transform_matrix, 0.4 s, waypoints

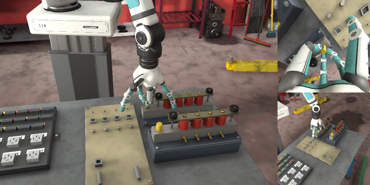R 355 357 930, 0 0 -100, -99 -17 0, 11, tips 0 -13 145, 90 -29 145, 7 11 146, -9 12 147, -90 -29 145. Camera 1068 368 1477, -81 -5 -58, -6 100 1
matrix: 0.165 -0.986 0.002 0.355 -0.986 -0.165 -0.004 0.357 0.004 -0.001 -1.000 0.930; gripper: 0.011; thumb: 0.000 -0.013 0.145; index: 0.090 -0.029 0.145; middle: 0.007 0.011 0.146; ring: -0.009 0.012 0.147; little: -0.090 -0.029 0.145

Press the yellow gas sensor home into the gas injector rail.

matrix: 0.165 -0.986 0.002 0.355 -0.986 -0.165 -0.003 0.357 0.003 -0.002 -1.000 0.925; gripper: 0.000; thumb: 0.000 0.008 0.131; middle: -0.007 -0.007 0.131; ring: 0.006 -0.007 0.131
